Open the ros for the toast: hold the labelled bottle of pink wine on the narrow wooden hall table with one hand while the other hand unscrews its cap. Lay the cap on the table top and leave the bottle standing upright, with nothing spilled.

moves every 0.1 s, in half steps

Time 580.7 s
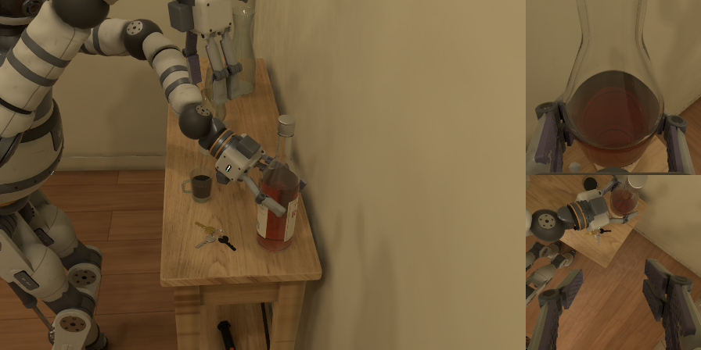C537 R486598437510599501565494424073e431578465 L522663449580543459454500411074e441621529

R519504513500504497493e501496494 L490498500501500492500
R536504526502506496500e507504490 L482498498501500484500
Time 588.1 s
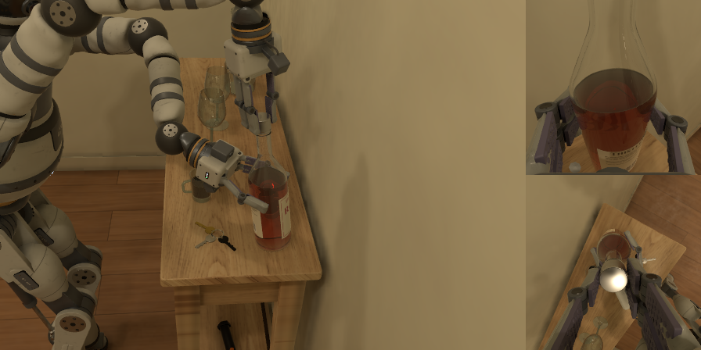C537 R507620451515599501423513437031e432576450 L514661451588521457455508411074e443621533

R503504498487420499500
R500504497492440499500
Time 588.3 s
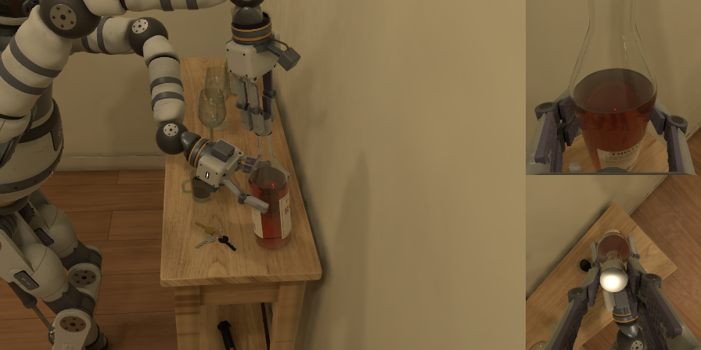C537 R507620451515599501443510419031e432576449 L514661451588521457455508411074e443621533

R500502497494458499500
R500500497496478501500
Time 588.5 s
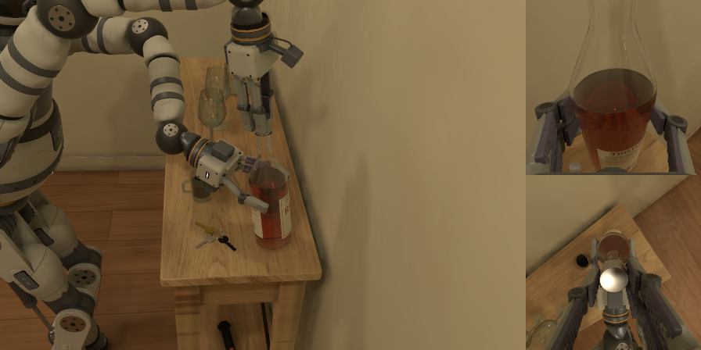C537 R507620451516599502452509413031e432575447 L514661451588521457455508411074e443621533

R502498499
R500494497
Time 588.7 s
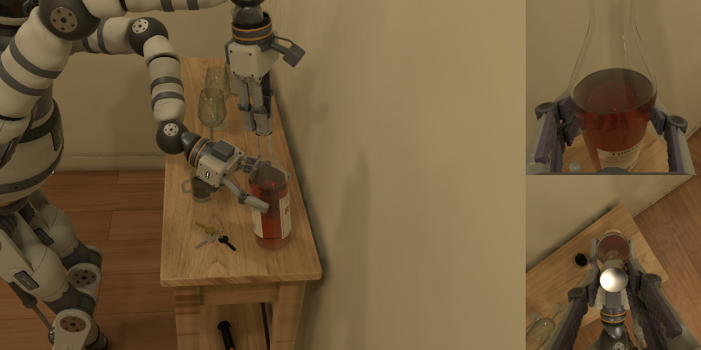C537 R507619451515599501455508411031e432576447 L514661451588521457455508411074e443621533

R499492498
hold
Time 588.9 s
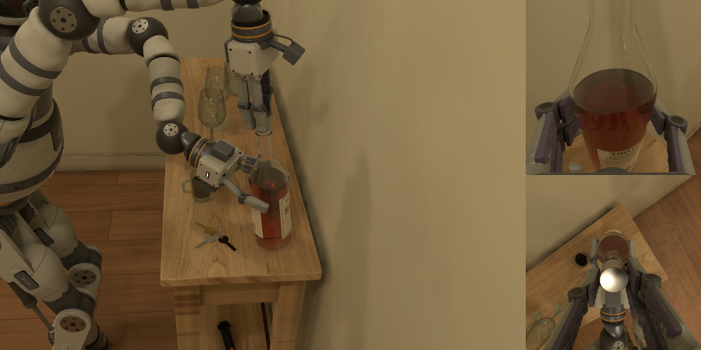C537 R507618451515599501455508411031e432576447 L514661451588521457455508411074e443621533

hold
hold
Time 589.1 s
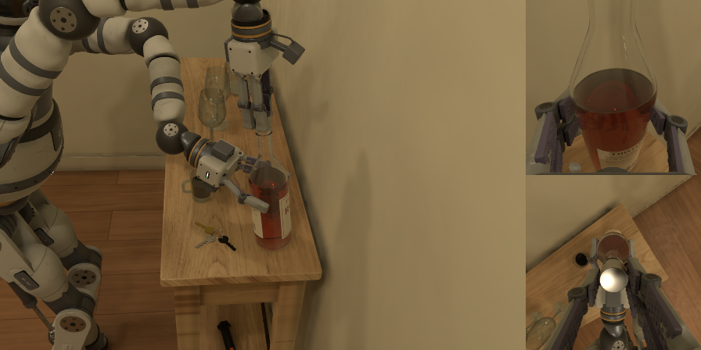C537 R507618451515599501455508411031e432576447 L514661451588521457455508411074e443621533

L500500500500500500500
hold
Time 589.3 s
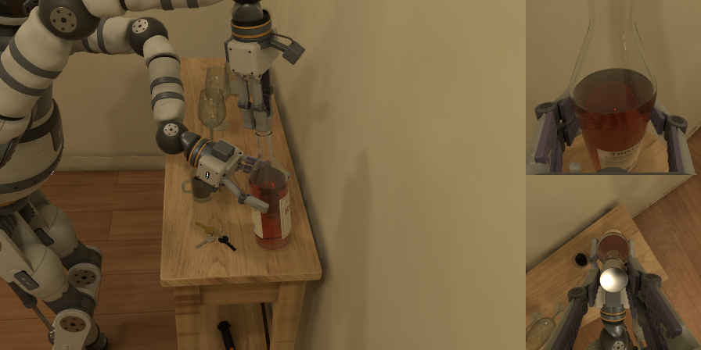C537 R507618451515599501454508411031e432576447 L514661451588521457455508411074e443621533

hold
hold
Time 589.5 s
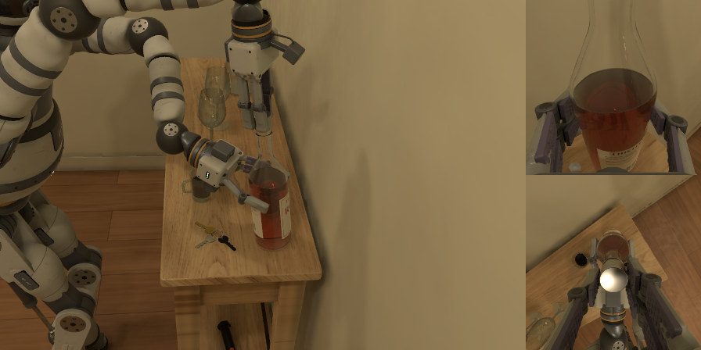C537 R507618451515599501454508411031e432576447 L514661451588521457455508411074e443621533

hold
R500502500e500500476
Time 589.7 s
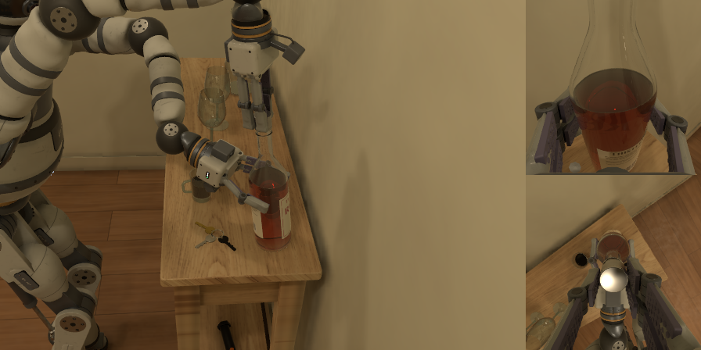C537 R507618451515599501454508411031e432576447 L514661451588521457455508411074e443621533

Re504504458
Re505508452
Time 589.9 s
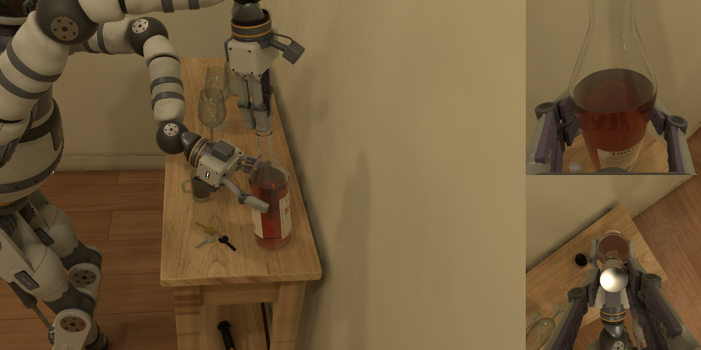C537 R507618451515599501454508411031e432576443 L514661451588521457454508411074e443621533

Re508512457
Re510514459
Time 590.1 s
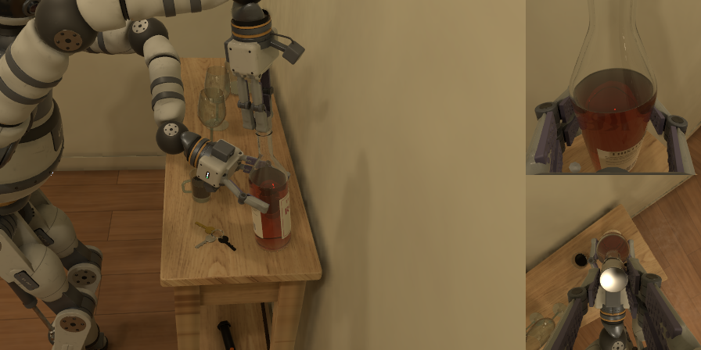C537 R507618451515599501454508411031e433577439 L514661451588521457454508411074e443621533

Re510516463
Re513520463
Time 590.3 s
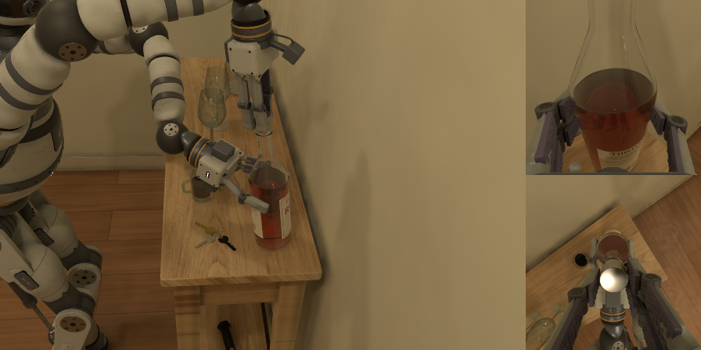C537 R507618451515599501454508411031e434578435 L514661451588521457455508411074e443621533

Re514522465
Re518526467
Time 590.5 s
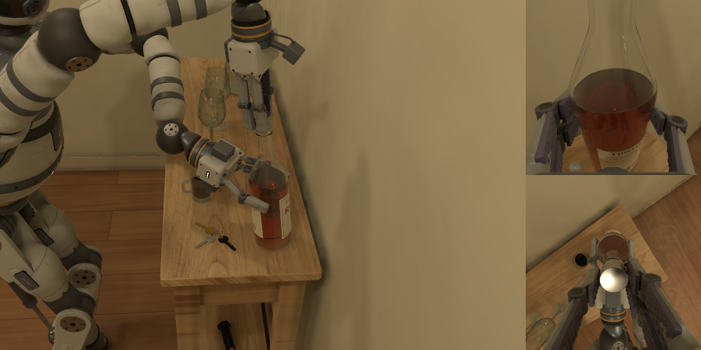C537 R507618451515599501454508411031e436581431 L514661451588521457454508411074e443621533

Re519530469
Re519530474
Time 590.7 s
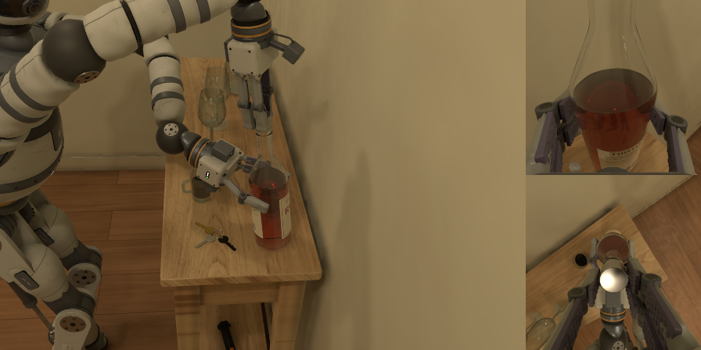C537 R507618451515599501454508411031e438583428 L514661451588521457454508411074e443621533

Re520530480
R500500500e521530485
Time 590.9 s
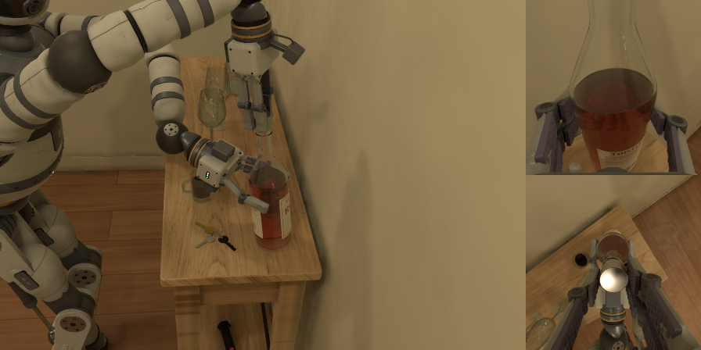C537 R507618451515599501454508411031e440586426 L514661451588521457454508411074e443621533

R500494500e513520493
R497488500
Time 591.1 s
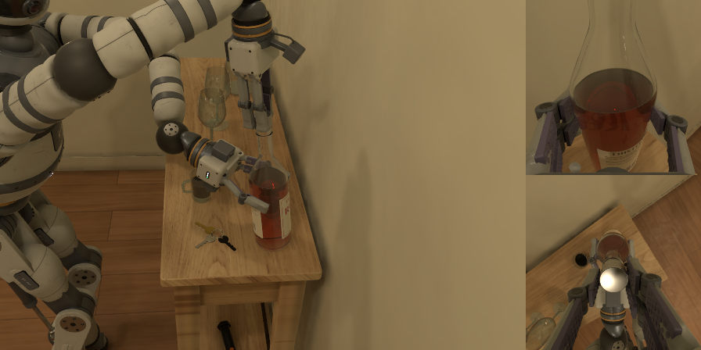C537 R507618451515599501454508411031e442589425 L514661450588521457455508411074e443621533

R493476500500502500500
R489474498500504500500
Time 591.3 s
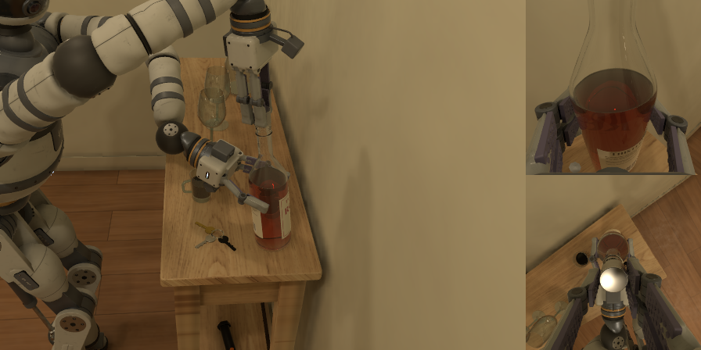C537 R506615450515599501453508412031e442588426 L514661451588521457455508411074e443621533

R480482492500512500500 L507502503498500504500
R472498488501520502500 L511504502498500511500
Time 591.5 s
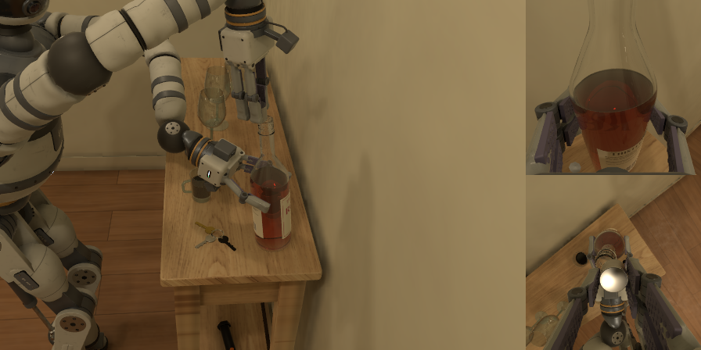C537 R504613450516599500449508414031e440587425 L515662451587523457454506411074e443621533

R461516484502528503500 L518504502499500516500
R456530480504534505500 L520504500500500517500
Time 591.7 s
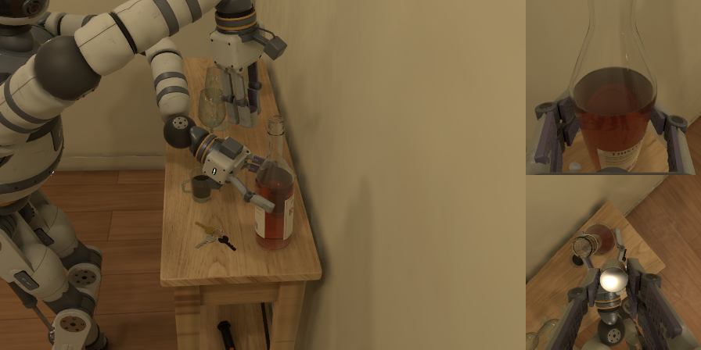C537 R499616448515599499440509421031e438586420 L518662451585529457454502411074e443620534

R452536478504538505500 L517504500501500514500
R450538479504538505500 L510502500499500508500
